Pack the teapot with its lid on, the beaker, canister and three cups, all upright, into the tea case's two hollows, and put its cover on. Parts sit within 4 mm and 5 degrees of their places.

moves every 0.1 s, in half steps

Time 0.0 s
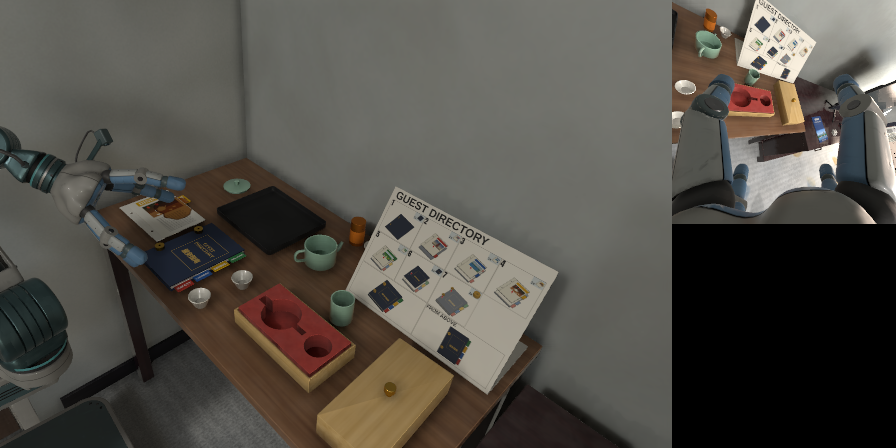C536 R427625417586551502506495400160t500407658i593500658m500593658r407500658e324633430

hold
R500496500
R500484500e500484500
R500466500e500466500
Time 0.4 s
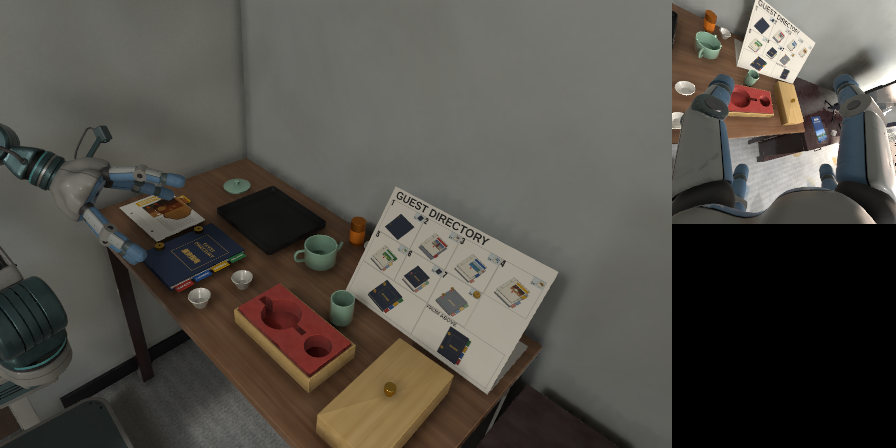C536 R427622417586551502506495400160t500407658i593500658m500593658r407500658e324632429

R500452500e500454498
R500448500e500450494
R500450500e500452496
R500454500e500456500
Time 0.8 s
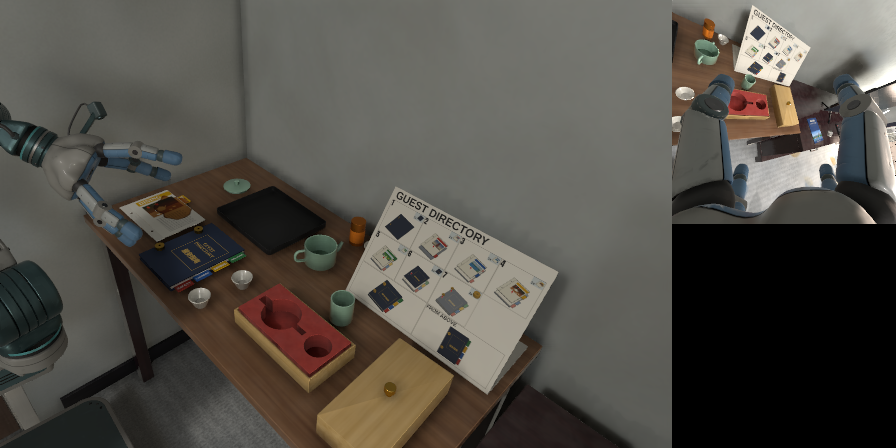C536 R427612417586551502506495400160t500407658i593500658m500593658r407500658e324622429

R500458500e500458502
R500458500e500458502
R500458500e500458502
R500464500e500462504
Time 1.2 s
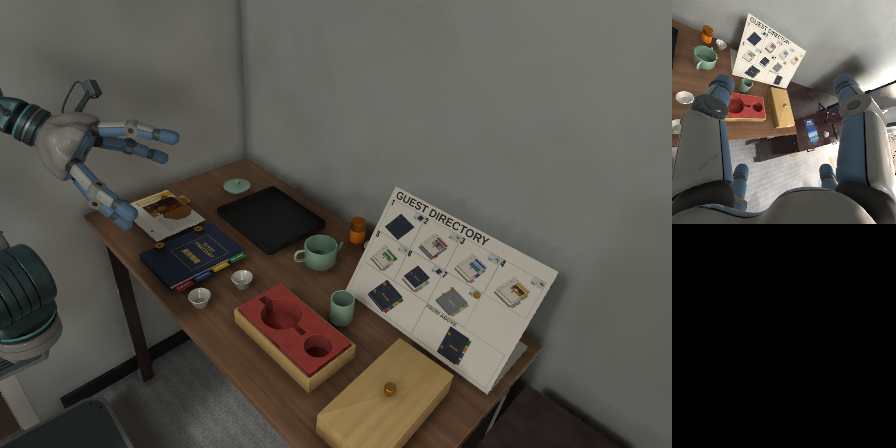C536 R427603417586551502506495400160t500407658i593500658m500593658r407500658e324612429

R500478500e500474506
hold
hold
hold
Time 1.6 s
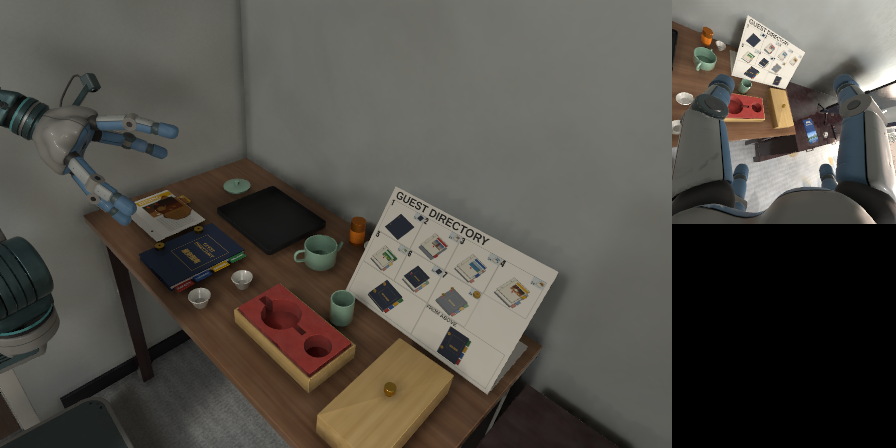C536 R427601417586551502506495400160t500407658i593500658m500593658r407500658e324609430

hold
hold
B504500500
B515500500
B530500500
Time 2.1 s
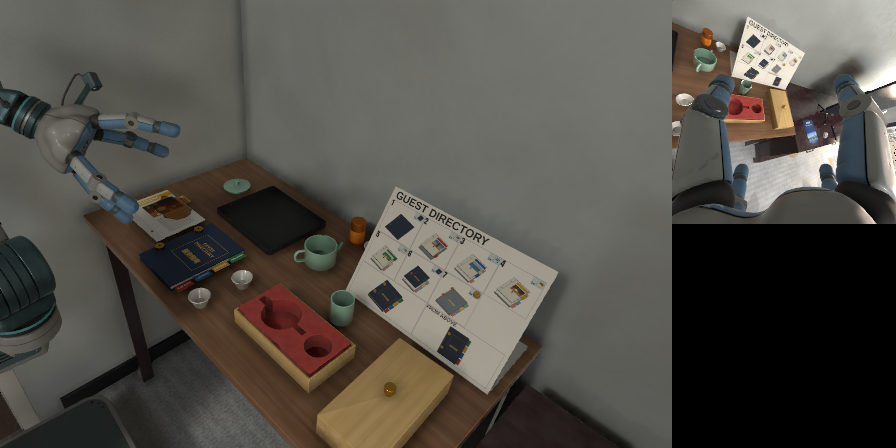C536 R428601418586551503506495400160t500407658i593500658m500593658r407500658e326609431

B543500500
B552500500
B555500500
B553500500
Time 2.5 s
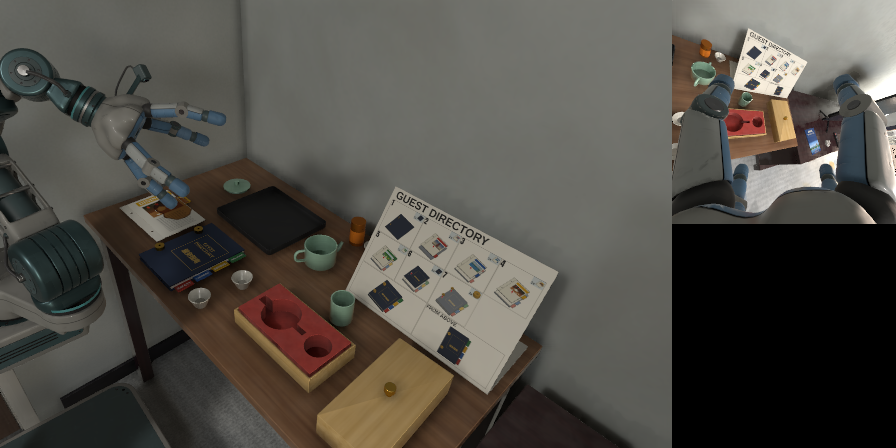C536 R445601433586551502506495400160t500407658i593500658m500593658r407500658e342609445

B546500500
B534500500
B519500500
hold
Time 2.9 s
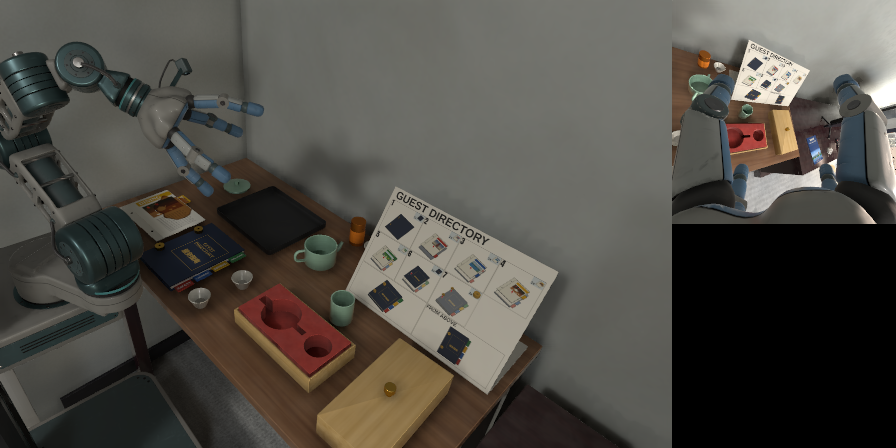C536 R457601443586552502506495400160t500407658i593500658m500593658r407500658e353609456

hold
hold
hold
R506510508502500504500t500506500i494500500m500494500r506500500
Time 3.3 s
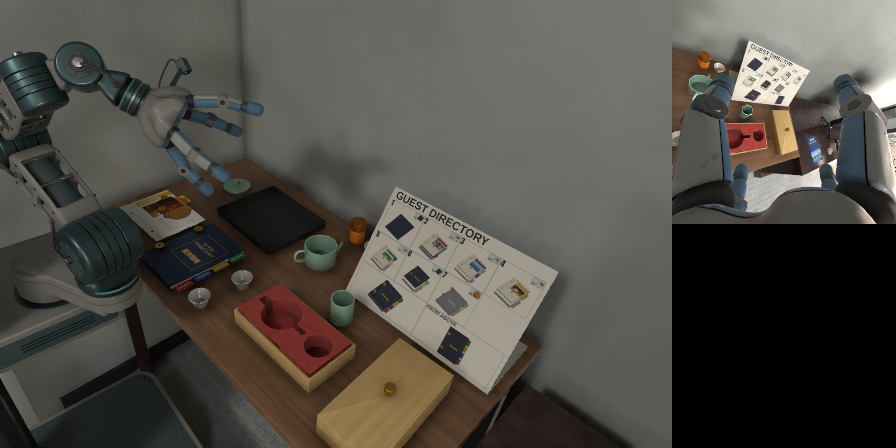C536 R456601443586551502506495400160t500407658i593500658m500593658r407500658e353609456

R512520514504502510500t500512500i488500500m500488500r512500500
R521534527504502516500t500511500i489500500m500489500r511500500
R527546537505504518500t500511499i489500499m500489499r511500499
R535556547509504520500t500511500i489500500m500489500r511500500
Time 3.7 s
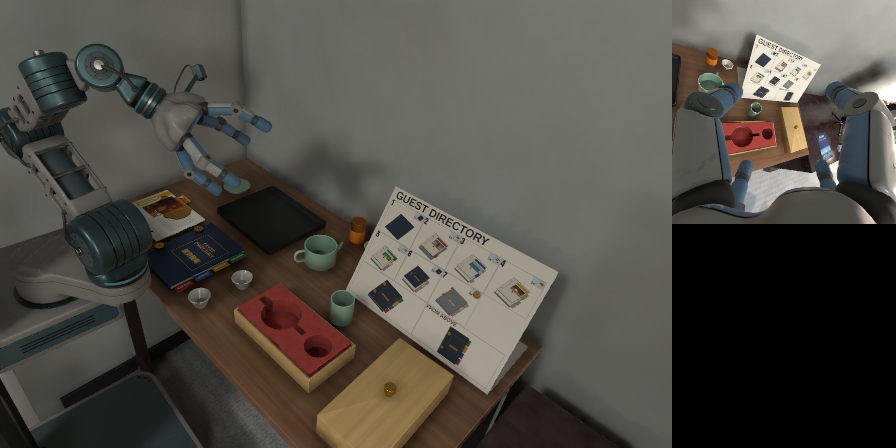C536 R460608448580559502504499400141t500420658i580500658m500580658r420500658e358606464

R538562553511504522500t500511500i489500500m500489500r511500500e535454589
R538562553511504522500t500512500i488500500m500488500r512500500e513436582
R535560549511504518500t500501500i498500500m500498500r502500500e490426552
R533560549510504516500t500501500i500500499m500500499r500500499e478422507
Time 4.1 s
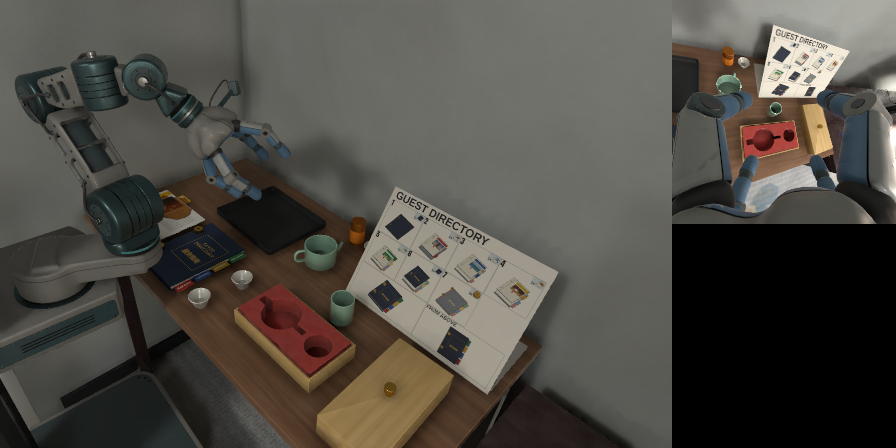C536 R468621459570571506501508400116t500433658i568500658m500568658r432500658e362594479

R536568551510506516500t500503500i496500500m500496500r504500500
R540576557509508518500i495500500m500495500r505500500
R544578561510510516500i495500500m500495500r505500500
R546578563510510516500t500508500i487500500m500487500r513500500
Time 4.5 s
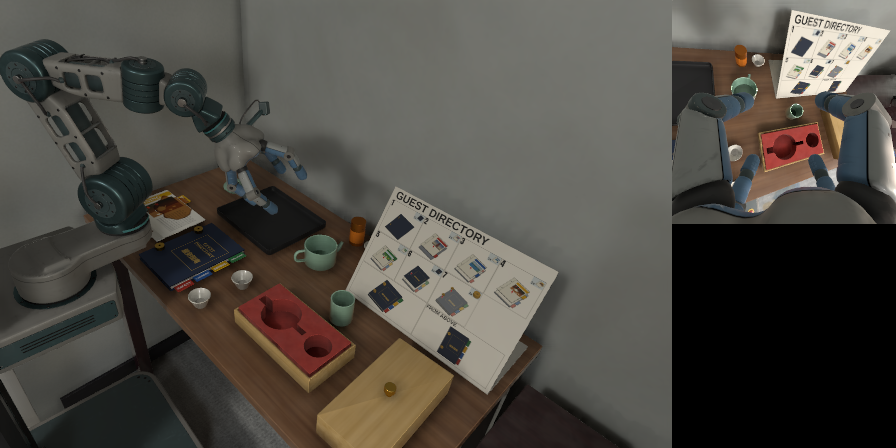C536 R476637470560579509495515401111t500436658i565500658m500565658r435500658e365581472

R546578563509508518500t500501500i499500500m500499500r501500500
R548578563507508518500i501500500m500501500r499500500
R548578561505510520500
R548578563505510522500
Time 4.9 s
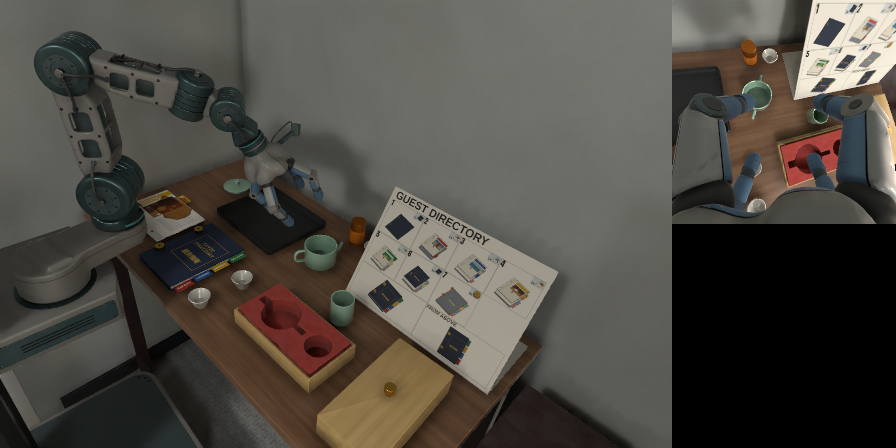C536 R485653483549587510486519403107t500437658i563500658m500563658r437500658e384576470

R548580561503510526500
R548580560501510530500
R544578557497510532500
R540576553495510532500
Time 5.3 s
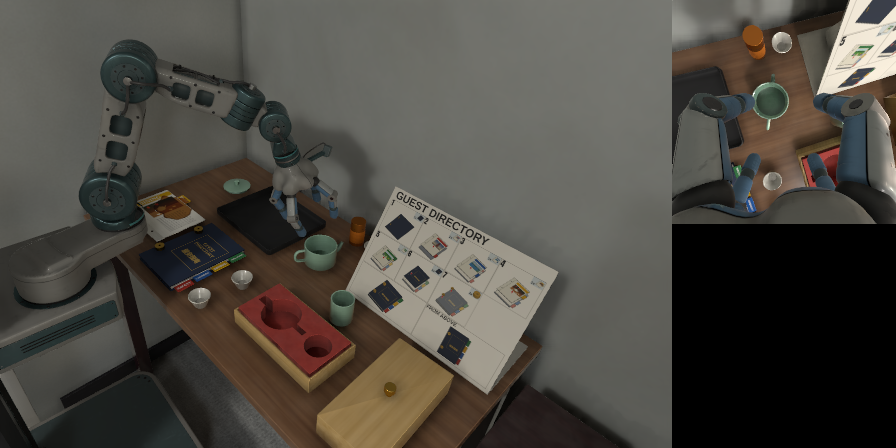C536 R493670495529595507474515404107t500437658i563500658m500563658r437500658e409581476

R537572547495510532500
R531564539495508530500
R523552527495506526500
R515540520497506520500
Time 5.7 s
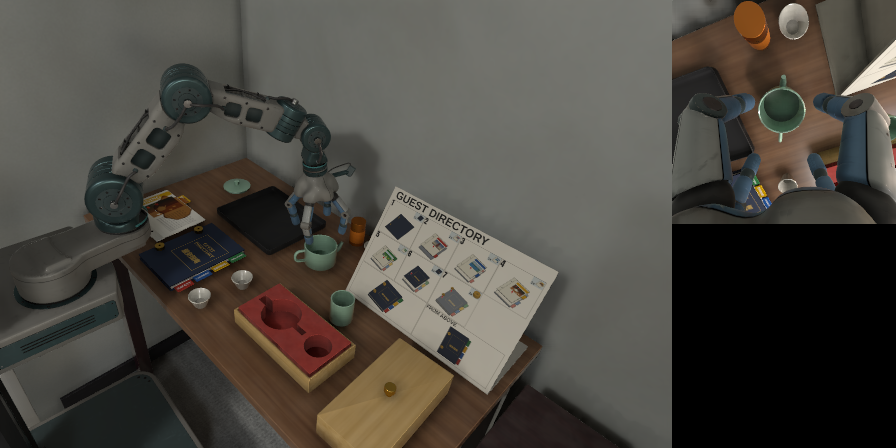C536 R499684503507600501466503406107t500437658i563500658m500563658r437500658e430593482

R512528514498504514500
R508518508500502508500
R502508502500500504500
R500502500
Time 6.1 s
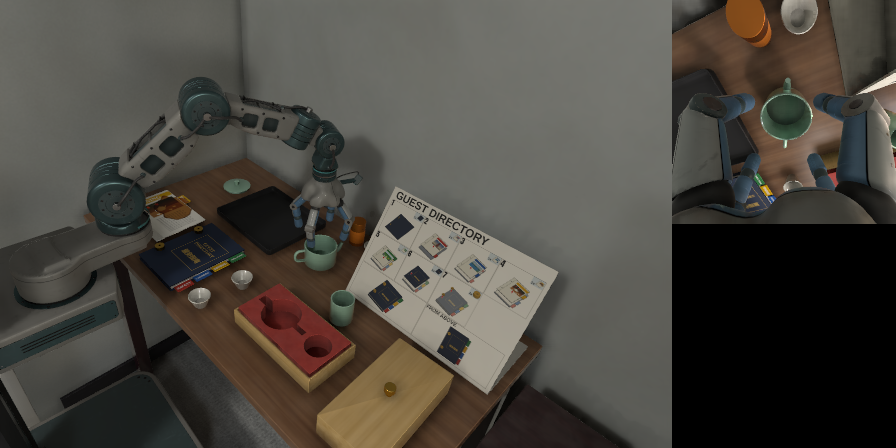C536 R500688505500600500464500407107t500437658i563500658m500563658r437500658e436598483

hold
hold
hold
hold
R500500498500496500500
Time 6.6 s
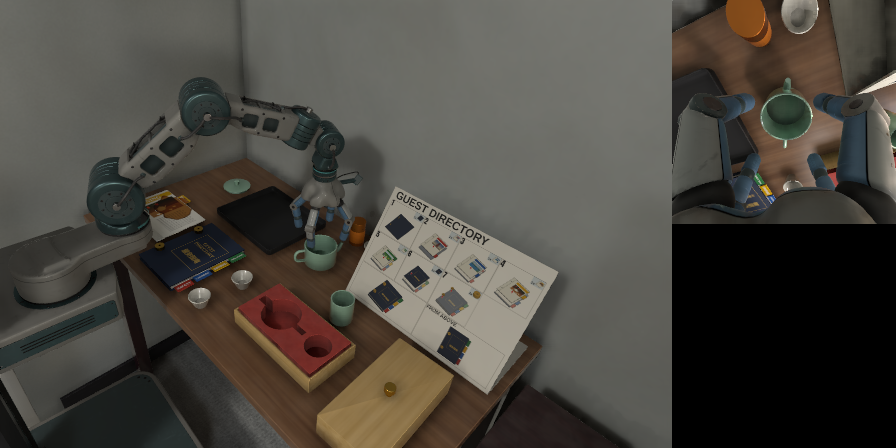C536 R500688505500600500465500407107t500437658i563500658m500563658r437500658e437598483

R500498498500490500500
R502498498500484500500
R502498498500478500500
R502500498500474500500
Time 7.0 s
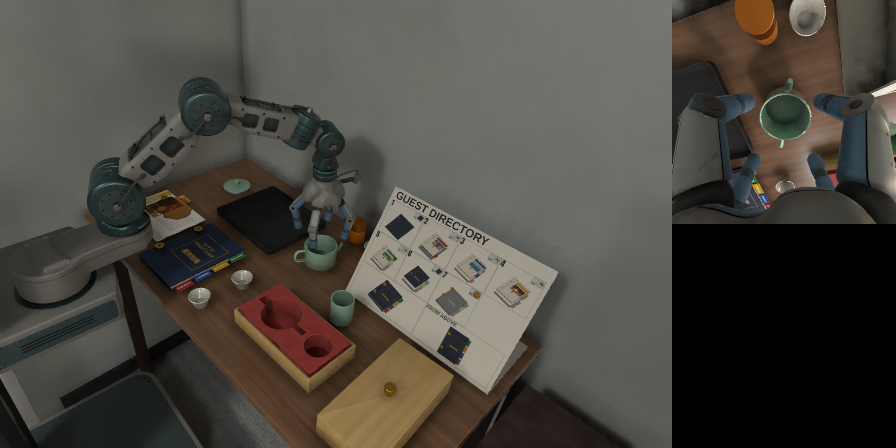C536 R501688505500600500475500403107t500437658i563500658m500563658r437500658e437598483

R502500498500470500500
R502500498502472500500
R502500496502476500500
R500500496500484500500
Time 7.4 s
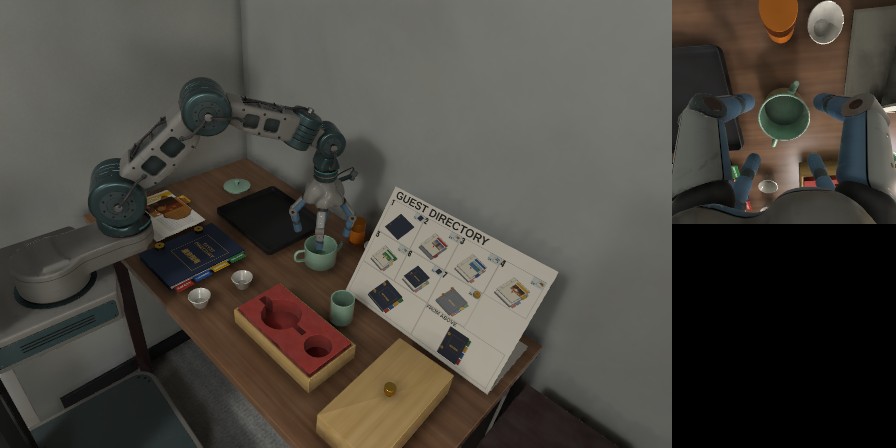C536 R501688504500600500494500400107t500437658i563500658m500563658r437500658e437598482

R500500500500490500500
hold
R500500500500498500500
hold
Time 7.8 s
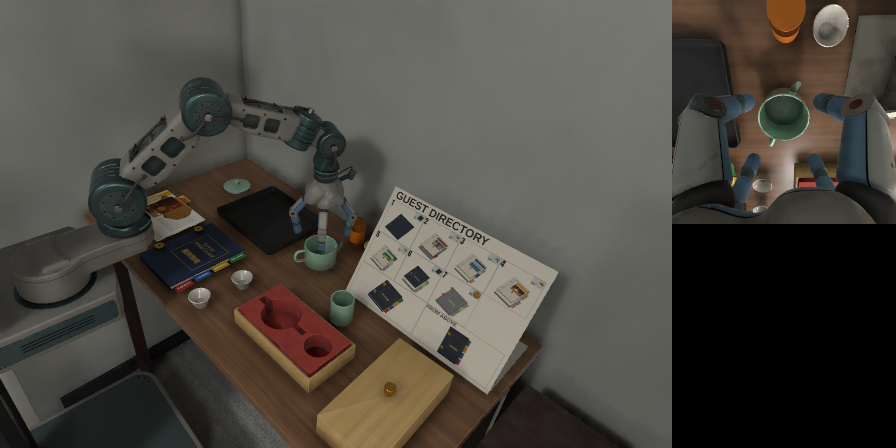C536 R501688504500600500499500400107t500437658i563500658m500563658r437500658e437598482

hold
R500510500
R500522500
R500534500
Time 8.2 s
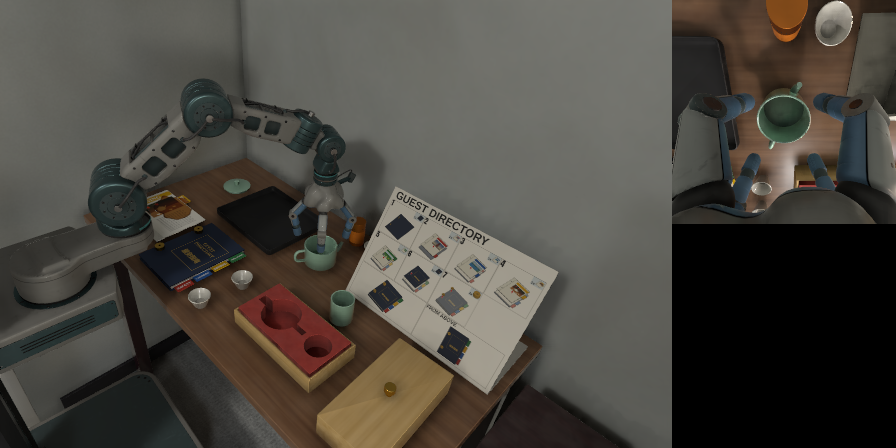C536 R501691504500600500499500400107t500437658i563500658m500563658r437500658e438598482

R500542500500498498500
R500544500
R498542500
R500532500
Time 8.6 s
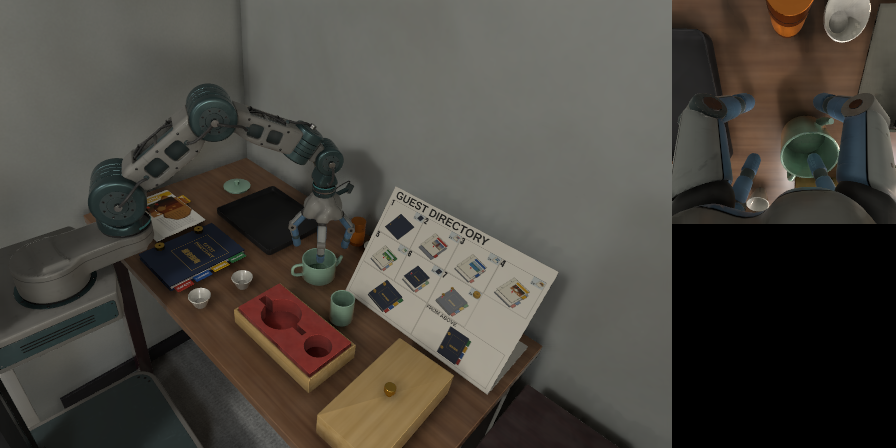C536 R501700504500600500500500400107t500437658i563500658m500563658r437500658e440601483

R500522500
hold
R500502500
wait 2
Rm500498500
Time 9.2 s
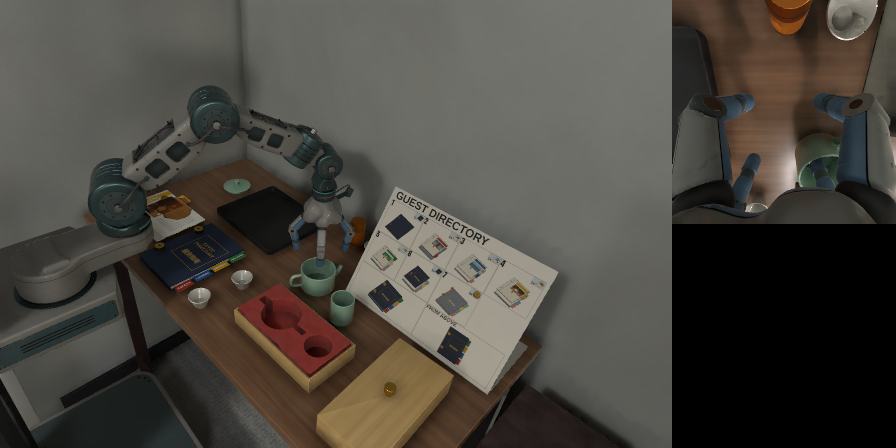C536 R501702504501600500500500400109t500437658i563500658m500565657r437500658e441602483

R500498500
R500490500
R500480500m500497500
R500466500498500502500
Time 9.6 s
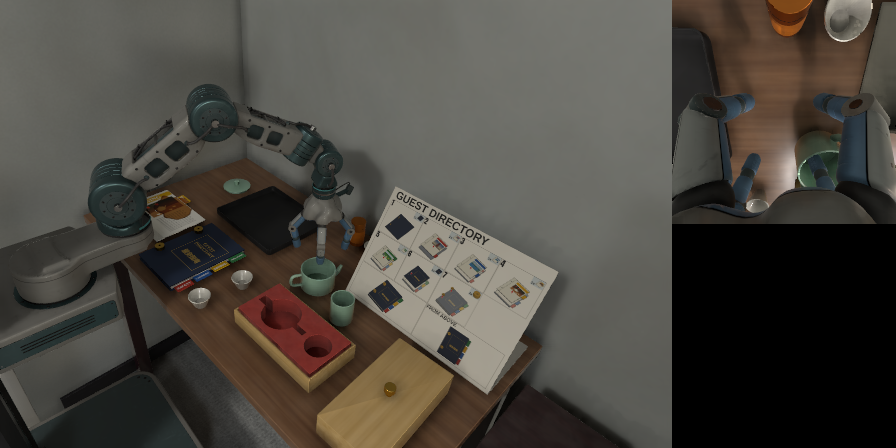C536 R501699504501600500500500400108t500437658i563500658m500564657r437500658e440602483

R500458500
R500456500m500499500
R500458500m500501500
R500468500
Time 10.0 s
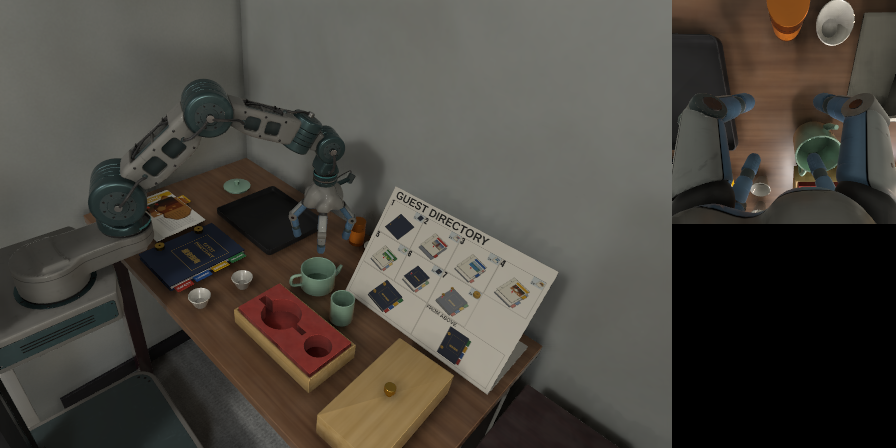C536 R501690504500600499500499400107t500437658i563500658m500563657r437500658e438599482

R500478500
R500490500
hold
hold
R500496492500504500500
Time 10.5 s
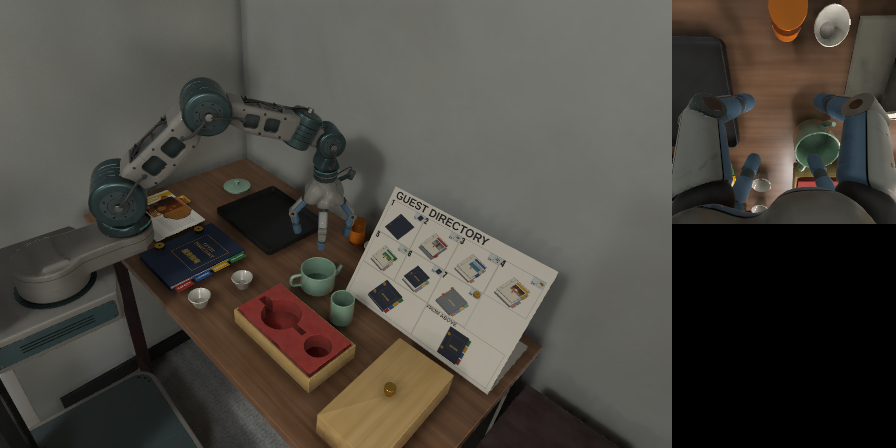C536 R501688504500600499500499400107t500437658i563500658m500563657r437500658e437598482

R499492482500510500500
R499490468500518500500
R497490458502522500500
R498492444502530500500
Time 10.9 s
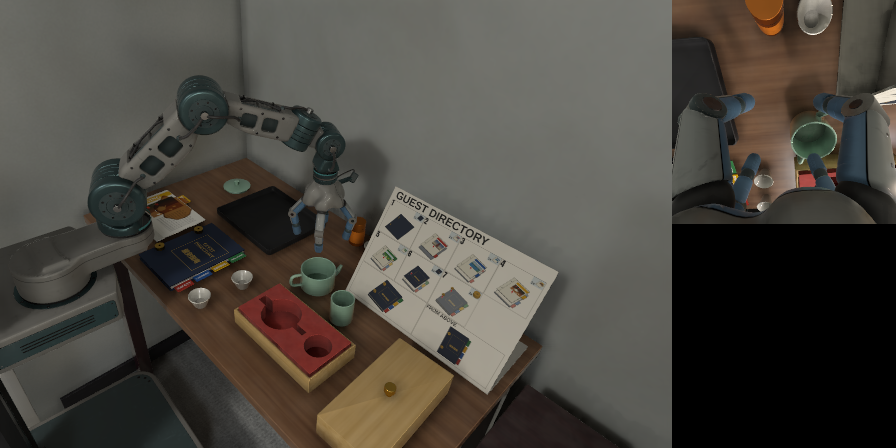C536 R501687499500600500489500401107t500437658i563500658m500563657r437500658e436596479

R498494432500534500500
R498500430500536500500
R496506434500534500500
R496510448500526502500
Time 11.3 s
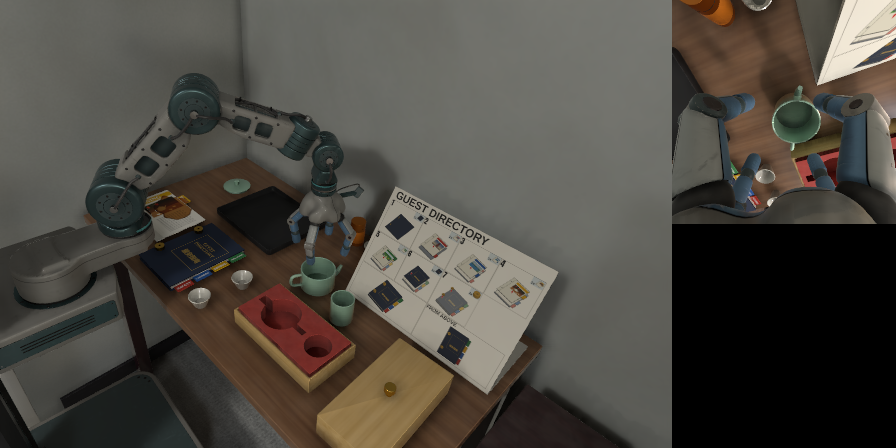C536 R500687485500600501465501406107t500437658i563500658m500563657r437500658e435593473

R499510466500518502500
R500510484500510500500
R500506492498506500500
hold
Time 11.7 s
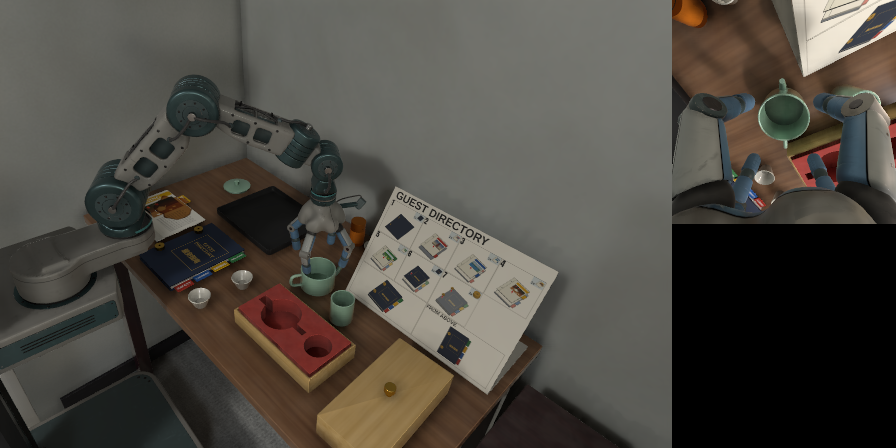C536 R500688480500600500456500410107t500437658i563500658m500563657r437500658e436593471

hold
R500500500500494500500
R500500500500490500500
R500500500500484500500
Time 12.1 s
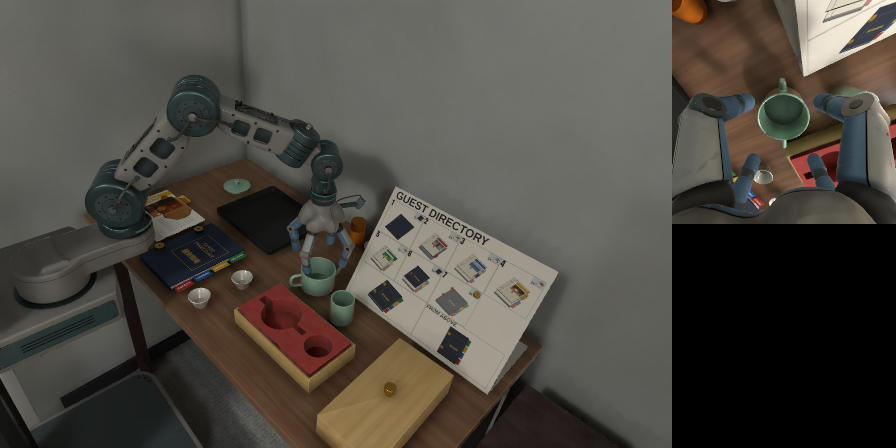C536 R500688480499600500459500409107t500437658i563500658m500563657r437500658e436593471

R500500500500478498500
R500500500500470498500
R500500500500466500500
R500500500500464500500
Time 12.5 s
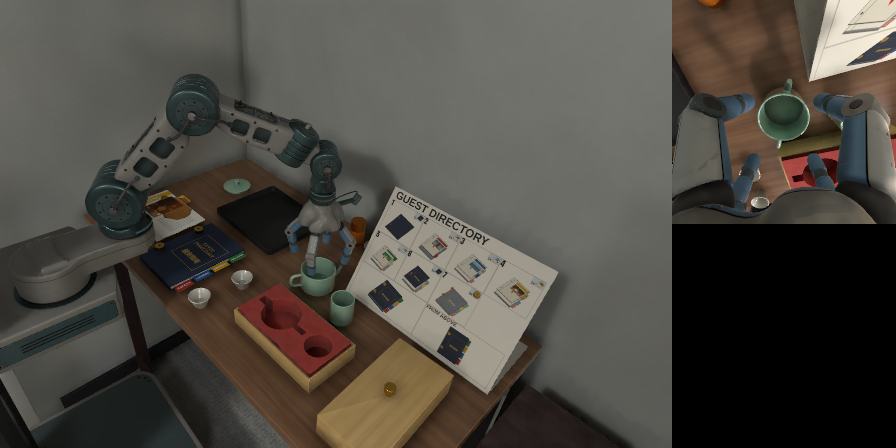C536 R500688480500600500478500402107t500437658i563500658m500563657r437500658e435592470

R500500500500464500500
R500500500500470500500
R500500502500476500500
R500500502500482500500
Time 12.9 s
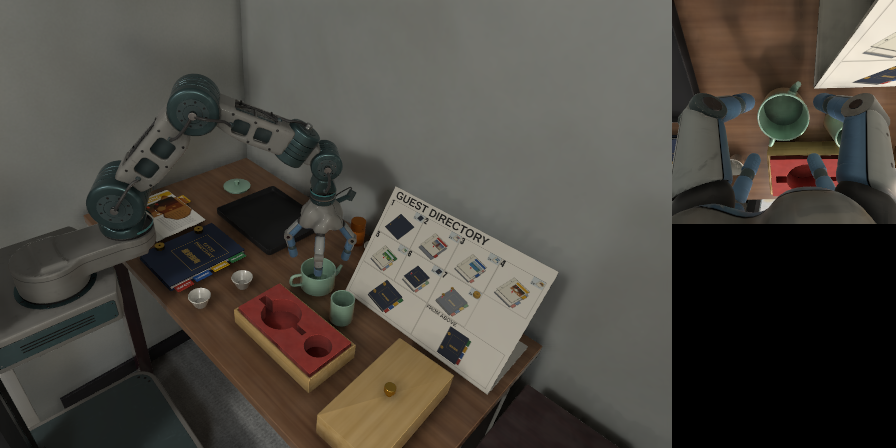C536 R500688480500600500500500400107t500437658i563500658m500563657r437500658e436592470

R500500500500488500500
hold
hold
hold
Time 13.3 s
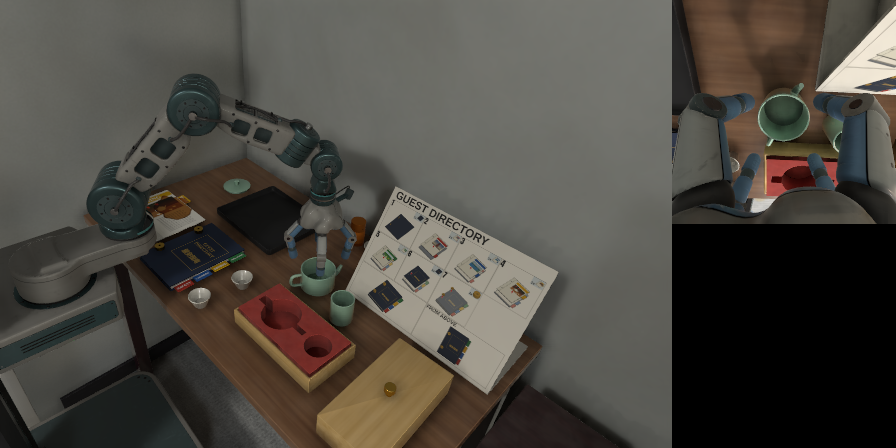C536 R500689480500600500506500400107t500437658i563500658m500563657r437500658e436592470

R500510500500502500500
R500522500500504500500
R498534500500508500500
R498540500500510500500
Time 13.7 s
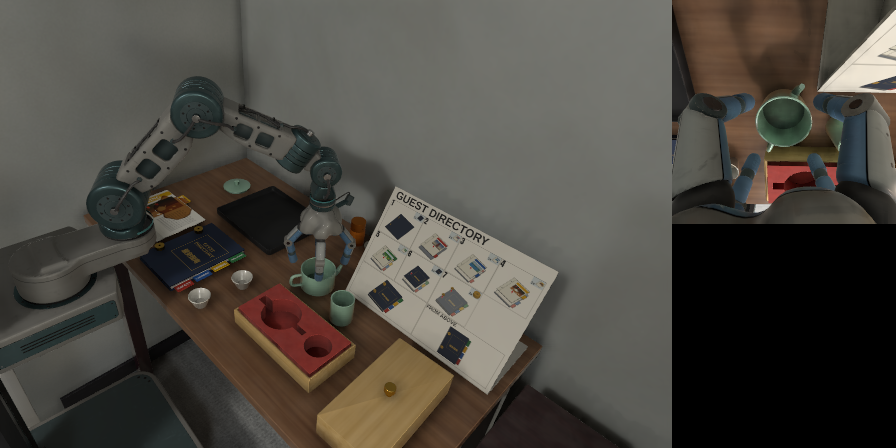C536 R500694480500600500502500400107t500437658i563500658m500563657r437500658e437593470

R500542500500508500500
R500540500
R500532500
R500522500
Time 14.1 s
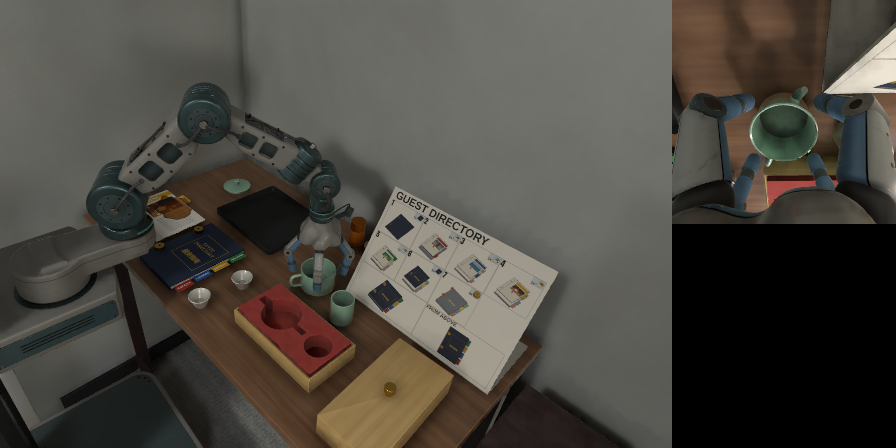C536 R500701480500600500499500400107t500437658i563500658m500563657r437500658e440596471

hold
hold
hold
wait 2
Rt500512500i488500500m500488500r512500500
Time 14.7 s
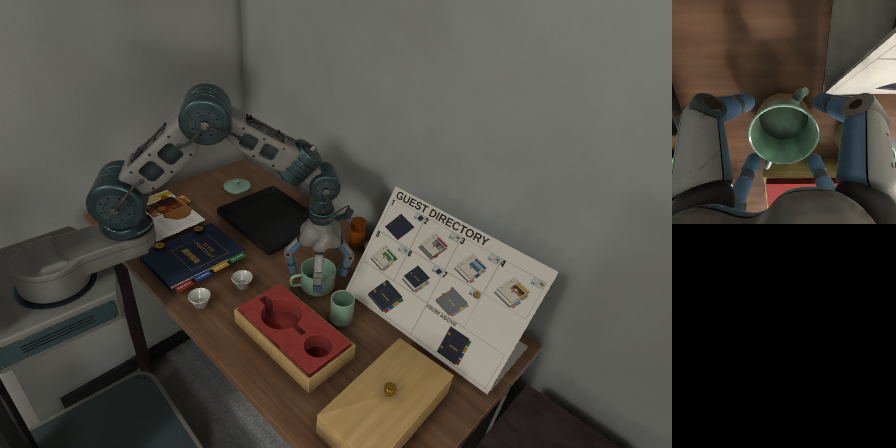C536 R500702480500600500499500400107t500437658i563500658m500563658r437500658e441597471

hold
Rt500512500i488500500m500488500r512500500
Rt500502499i496500499m500496499r504500499
Rt500508498i487500498m500488498r512500498
Rt500516496i475500494m500476494r524500494
Rt500520495i469500492m500469492r530500492
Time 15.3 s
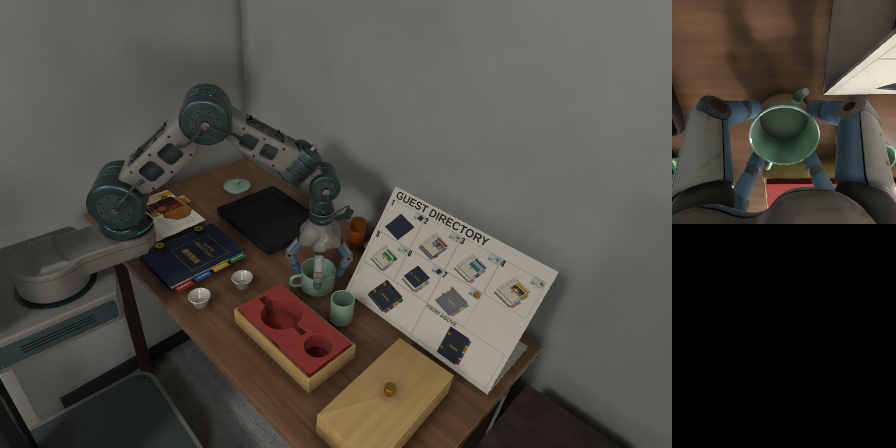C536 R500702480500600500499500400083t500449657i551500657m500551657r449500657e441597471

Rm500470492
R500494500
R500482500i471500492m500471492
R500468500500502500500t500518496r528500492
R498460498500504500500
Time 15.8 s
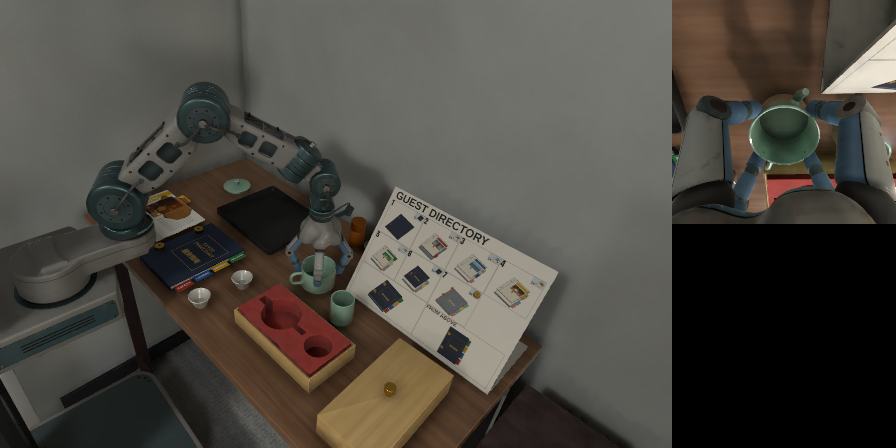C536 R500699480500600500499500400083t500449657i551500657m500551657r449500657e439596471

R498454496500510500500
R494452490500520500500
R491450482500530500500
R485450472500536500500i472500493m500472493r527500493
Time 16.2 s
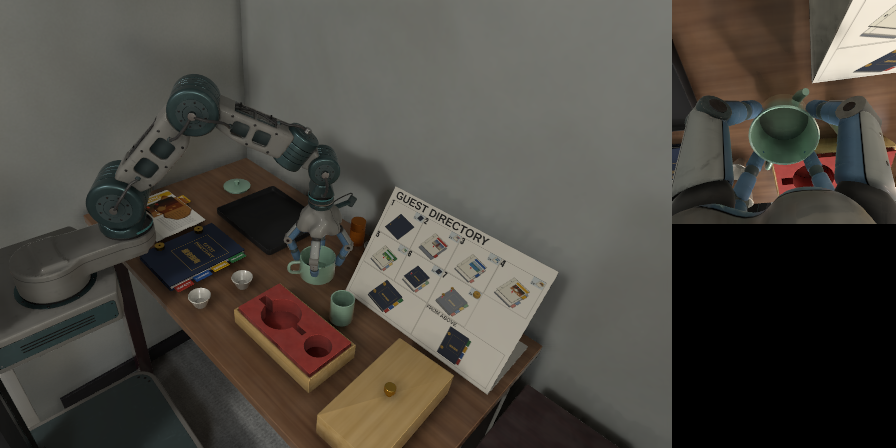C536 R499689478501600500485500401083t500449657i551500657m500551657r449500657e435592469

R479452463500538502500
R475458457500536502500
R475464453500536500500
R473470451500538500500
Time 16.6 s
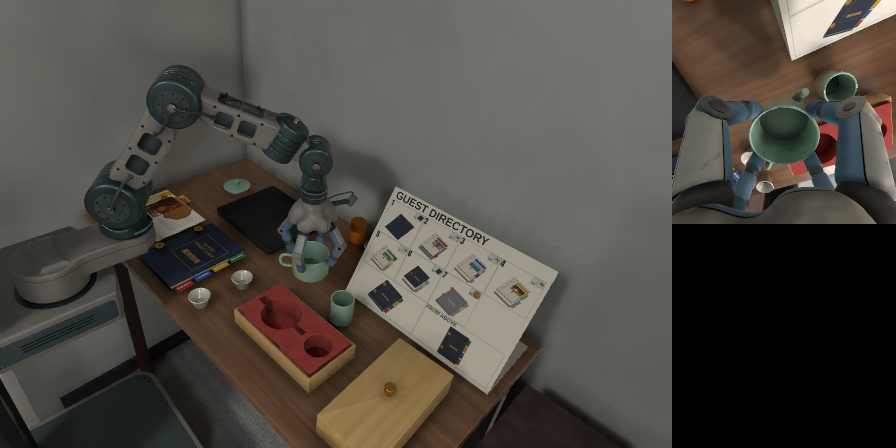C536 R495681469500600500460500409083t500449657i551500657m500551657r449500657e428587466

R472476449500538502500
R470482447500536502500
R470488445500536500500
R470494445500538500500
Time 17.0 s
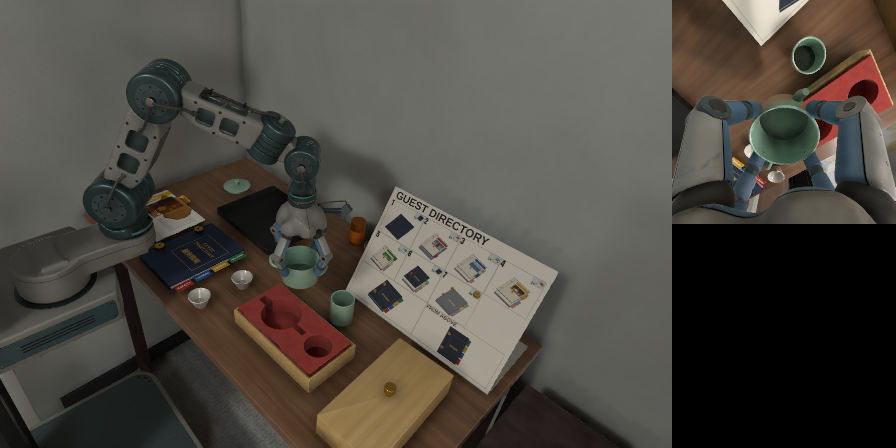C536 R488677458500600501436501423083t500449657i551500657m500551657r449500657e422583462

R470502445500538502500
R472510447500536502500
R473518451498534500500
R477524459498532500500
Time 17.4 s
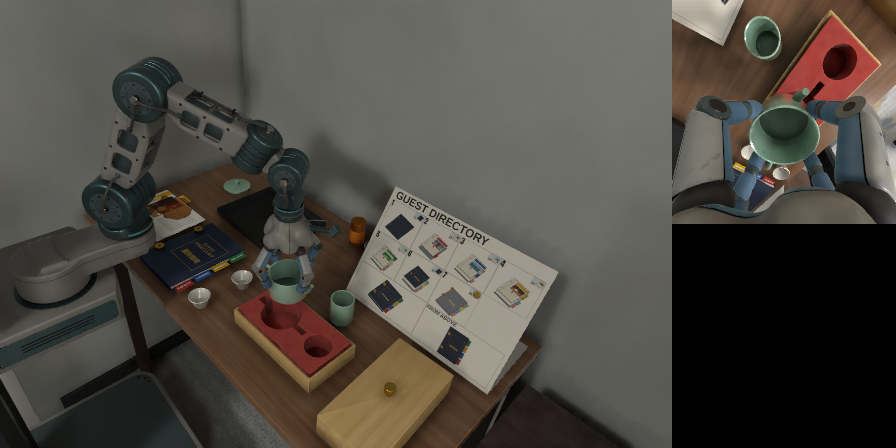C536 R483679447500600500418500442083t500449657i551500657m500551657r449500657e419582459

R483526471500528500500
R489528480500522500500
R494522488500516500500
R496516494500512500500
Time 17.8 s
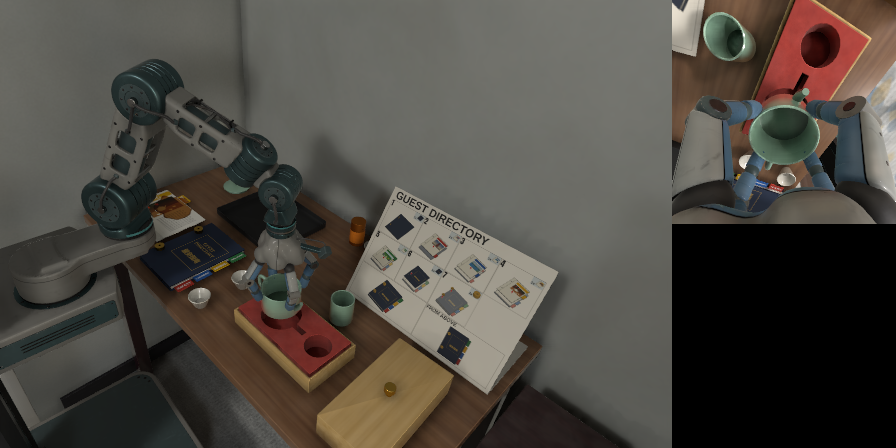C536 R480685443500600500410500457083t500449657i551500657m500551657r449500657e420582457

R498510496
R498504498498502500500
hold
R500498502
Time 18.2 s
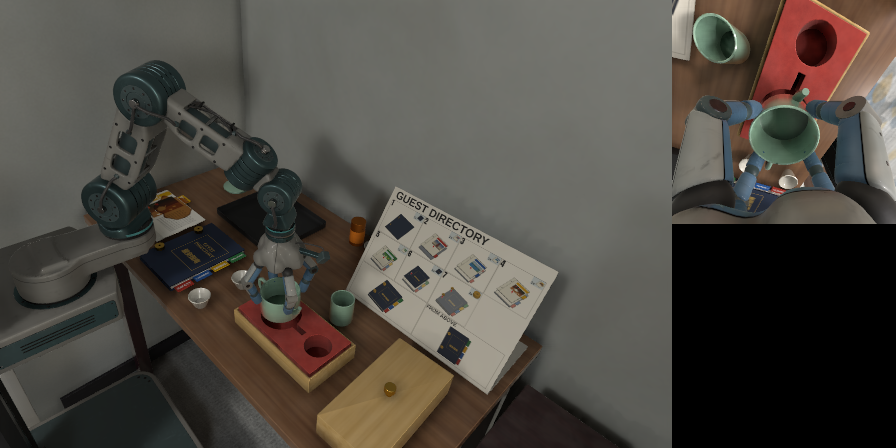C536 R480686442500600500408500460083t500449657i551500657m500551657r449500657e420583457

hold
hold
R500500500
R500502500
R502506500
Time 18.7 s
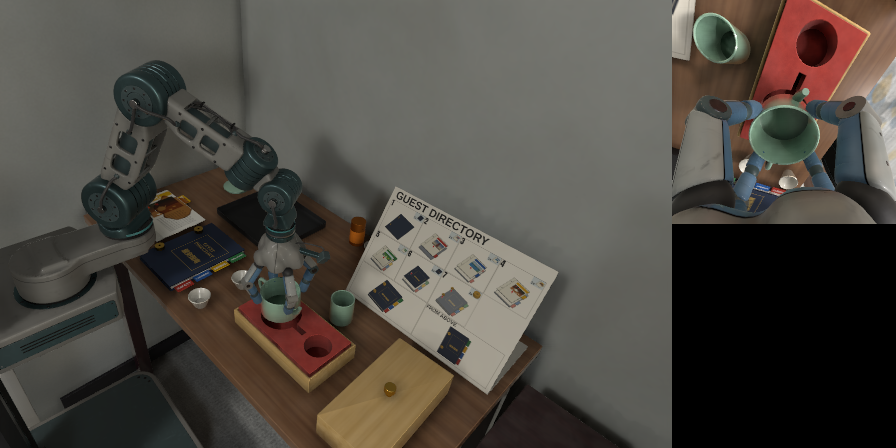C536 R480687442500600500408500460083t500449657i551500657m500551657r449500657e420583457

R502510502502502502500
R502516502
R502524500500500500500
R500532500
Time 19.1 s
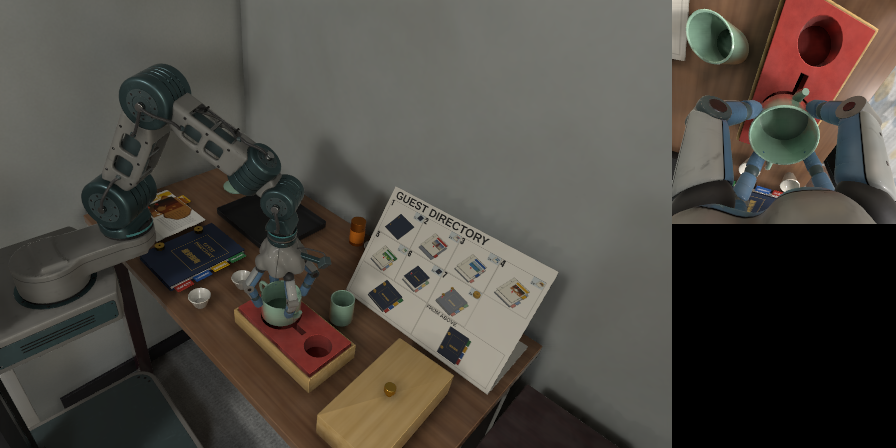C536 R480690442499600500408500460083t500449657i551500657m500551657r449500657e423584456

R500538500t500517497
R500536500
R500528500
R498524502
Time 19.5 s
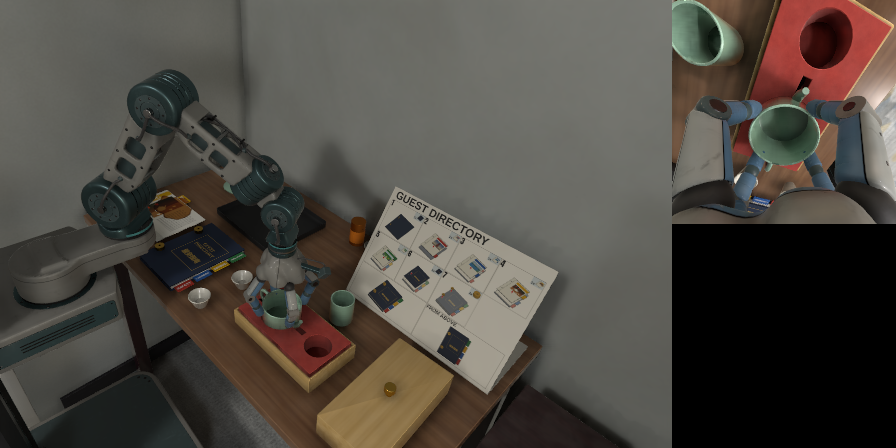C536 R481696442499600501408500461083t500449657i552500657m500551657r450500657e427586455

R496524504i471500492
Rt500518496r527500493
hold
hold
R496514506
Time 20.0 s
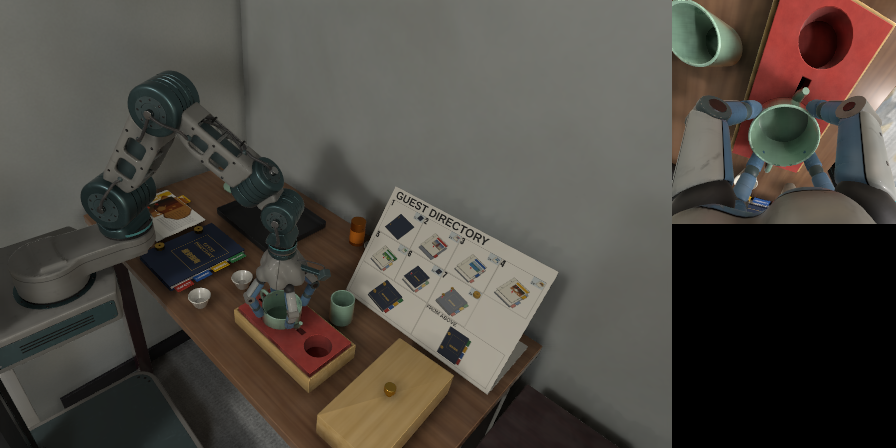C536 R481697442499600501408500461083t500449656i552500657m500551657r450500656e427586455

R496508506i470500492m500471492r528500493
R496500508
R494490510496496498500
R494474510
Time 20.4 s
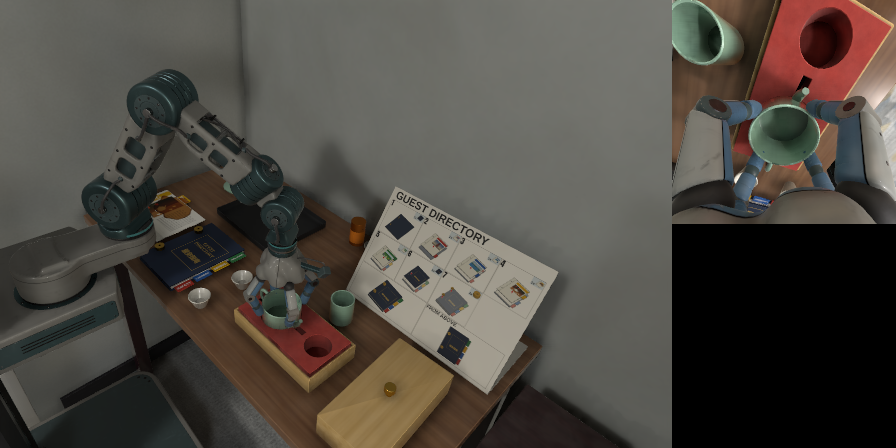C536 R480695443500600500408500460083t500449657i552500657m500551657r449500656e426586456

R494462506
R498462502
R500472502
R500484502
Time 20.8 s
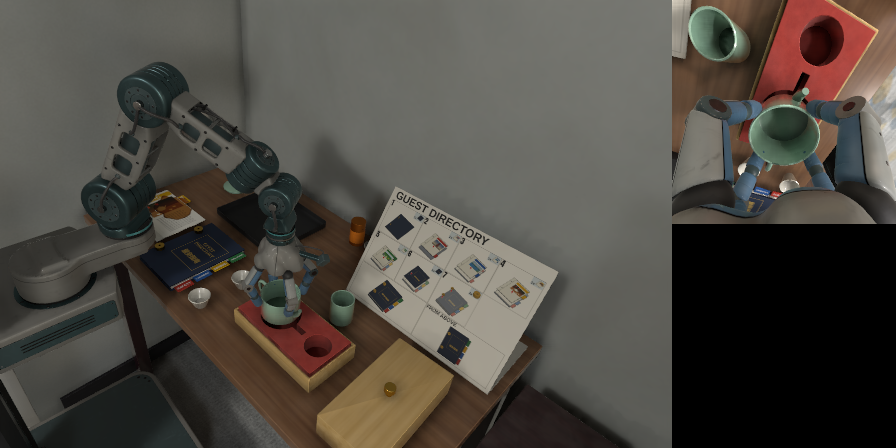C536 R480689443500600499409500459083t500449657i551500657m500551657r449500657e422583457

R500494500
hold
hold
R500498498500502500500
hold
